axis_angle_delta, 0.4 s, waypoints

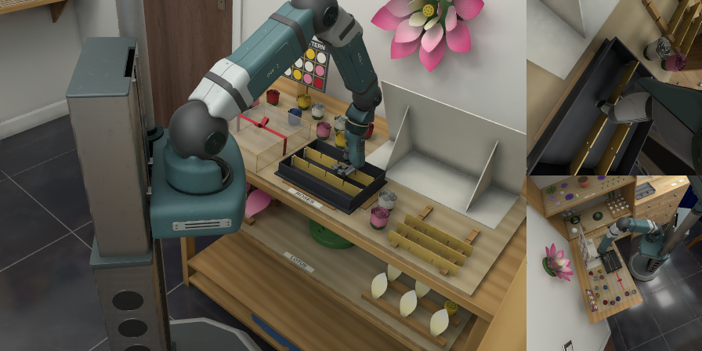R 458 290 44, -44 43 -79, 28 -77 -58, 0, tips 49 49 116, 20 45 120, 5 46 118. Base. Camera 38 -822 859, 15 79 -59, 99 -15 5

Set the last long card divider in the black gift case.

position: 0.1 0.1 0.3; rotation: 0.76 0.34 0.55 0.1; thumb: 0.5 0.1 -0.2; index: 0.0 0.0 0.0; middle: 0.0 0.0 0.0
base: 0.0 0.0 0.0
